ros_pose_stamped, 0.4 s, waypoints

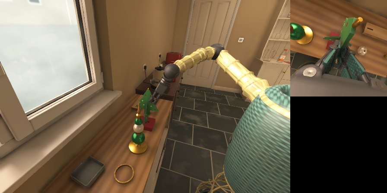R 663 -14 220, 37 15 -92, 34 -94 -1, 5. Camera 264 637 665, 51 -71 -48, -80 -60 4
pose: {position: {x: 0.6633, y: -0.0137, z: 0.2205}, orientation: {x: -0.964, y: -0.170, z: -0.199, w: 0.042}}
gripper: {position: 0.0054}

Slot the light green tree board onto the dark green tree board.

pose: {position: {x: 0.6633, y: -0.0142, z: 0.1944}, orientation: {x: -0.964, y: -0.170, z: -0.199, w: 0.042}}
gripper: {position: 0.0000}
